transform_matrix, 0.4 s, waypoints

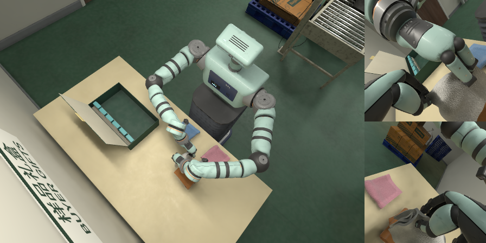R 475 113 218, 0 -1 -100, -1 100 -1, 5, tips 14 33 103, 20 50 105, 4 52 105. L 554 113 220, -1 1 -100, 0 100 1, 0, tips 10 -39 101, 15 -50 105, 4 -43 102. Base. Camera 768 237 1257, -34 -23 -91, -69 72 7
right matrix: -1.000 -0.006 0.002 0.475 -0.006 1.000 -0.008 0.113 -0.002 -0.008 -1.000 0.218; gripper: 0.005; thumb: 0.014 0.033 0.103; index: 0.020 0.050 0.105; middle: 0.004 0.052 0.105
left matrix: -1.000 0.001 -0.007 0.554 0.001 1.000 0.006 0.113 0.007 0.006 -1.000 0.220; gripper: 0.000; thumb: 0.010 -0.039 0.101; index: 0.015 -0.050 0.105; middle: 0.004 -0.043 0.102
base: 0.000 0.000 0.000

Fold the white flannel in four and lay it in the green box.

right matrix: -1.000 -0.007 0.001 0.475 -0.007 1.000 -0.007 0.113 -0.001 -0.007 -1.000 0.218; gripper: 0.000; thumb: 0.016 0.058 0.091; index: 0.017 0.033 0.098; middle: 0.004 0.044 0.101
left matrix: -1.000 0.001 -0.007 0.554 0.001 1.000 0.007 0.112 0.007 0.007 -1.000 0.220; thumb: 0.016 -0.057 0.091; index: 0.017 -0.031 0.097; middle: 0.004 -0.042 0.101
base: -0.001 -0.129 0.001
